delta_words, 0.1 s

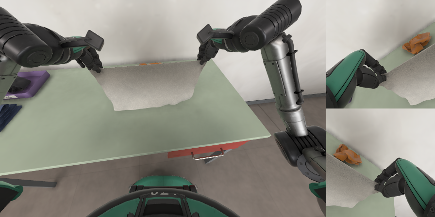R 144 213 394, -6 94 34, -14 -34 93, 1, tips 15 36 125, 22 51 126, 5 53 126, -12 47 122, -28 49 110. L -228 216 343, -4 94 33, 13 33 -94, 0, tips 15 -38 125, 22 -52 126, 6 -52 126, -13 -47 122, -28 -49 110. Base. Head 0 46. Camera 1289, 0 80 60, 100 0 0

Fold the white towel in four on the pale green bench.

R right 2 up 1 away 3 tipaway 0 close 1t507546474i496472485m500485492r500501500l500501500 L left 2 up 2 away 2 tipaway 0t507456474i497527485m499513493r500500500 B500500500
